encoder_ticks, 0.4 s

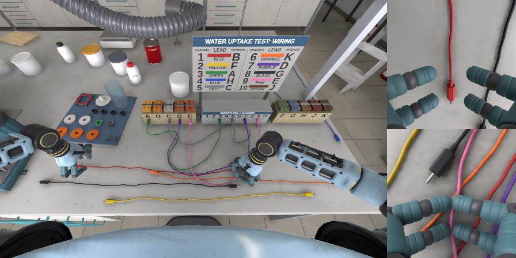R joints 27 58 -63 113 68 -73 7, 316 -193 -1, -18 22 -96, 77 64 0, 0, tips 19 -6 109, 19 7 109, -19 9 109, -19 -8 109. L joints 18 87 -50 104 78 -60 17, 352 449 37, 0 0 -100, -100 3 0, 29, tips 19 22 109, 19 -23 109, -19 -22 109, -19 22 109. Torso joints 856. Base. Head 0 56. Camera 123 1 644, 56 0 -83, 0 -100 0
2356,2710,1335,3328,2823,1219,2124,0,19,-6,109,19,7,109,-19,9,109,-19,-8,109,2253,3040,1475,3236,2939,1368,2247,29,19,22,109,19,-23,109,-19,-22,109,-19,22,109,856,0,0,2048,2049,2687

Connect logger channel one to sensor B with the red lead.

2365,2710,1341,3338,2832,1205,2132,0,19,-1,109,19,2,109,-19,8,109,-19,-7,109,2253,3040,1475,3236,2939,1368,2247,29,19,22,109,19,-22,109,-19,-22,109,-19,23,109,856,0,0,2048,2050,2686
